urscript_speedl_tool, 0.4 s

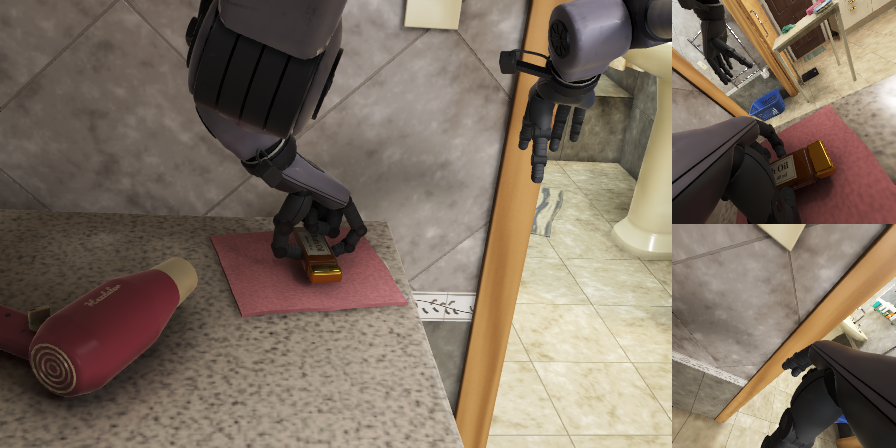R 300 400 1051, 0 100 0, 14 0 99, 96, tips 15 -12 123, 26 105 124, 5 106 125, -16 106 122, -40 102 103. L 15 493 900, 0 100 0, -90 0 -44, 20, tips 15 -22 109, 23 -71 110, 5 -44 64, -12 -42 57, -27 -39 52. Camera 506, 4 44 90, 100 -8 0

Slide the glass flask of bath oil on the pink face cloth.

speedl(in_tool([0.000, 0.000, 0.000, 0.00, 0.00, 0.00]), a=5) # right
rq_move(0) # right
set_thumb([0.000, 0.000, 0.000]) # right
set_index([0.000, 0.000, 0.000]) # right
set_middle([0.000, 0.000, 0.000]) # right
set_ring([0.000, 0.000, 0.000]) # right
set_little([0.000, 0.000, 0.000]) # right
speedl(in_tool([-0.002, 0.036, -0.001, 0.00, 0.00, -0.07]), a=5) # left
rq_move(240) # left
set_thumb([0.000, 0.000, 0.000]) # left
set_index([0.000, 0.000, 0.000]) # left
set_middle([0.000, -0.003, -0.004]) # left
set_ring([0.000, -0.002, -0.001]) # left
set_little([-0.001, -0.004, -0.004]) # left
